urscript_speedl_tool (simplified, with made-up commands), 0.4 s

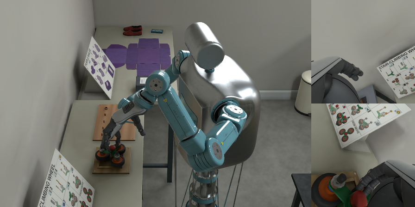R -209 1350 1537, 0 100 0, -80 0 -60, 30, tips 14 23 124, 24 68 125, 6 69 125. L -95 845 1016, 0 100 0, 96 0 29, 96, tips 15 12 123, 21 -106 124, 4 -106 125. Base. Camera 1437, 0 58 82, 100 0 0

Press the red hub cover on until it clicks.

right: speedl(in_tool([-0.002, -0.002, -0.033, 0.00, 0.00, 0.00]), a=5)
right: rq_move(163)
right: set_thumb([0.002, -0.003, 0.000])
right: set_index([0.000, 0.004, 0.000])
right: set_middle([0.000, 0.004, 0.000])
left: speedl(in_tool([0.000, 0.000, 0.000, 0.00, 0.00, 0.00]), a=5)
left: rq_move(0)
left: set_thumb([0.000, 0.000, 0.000])
left: set_index([0.000, 0.000, 0.000])
left: set_middle([0.000, 0.000, 0.000])
set_base([0.000, 0.000, 0.000])
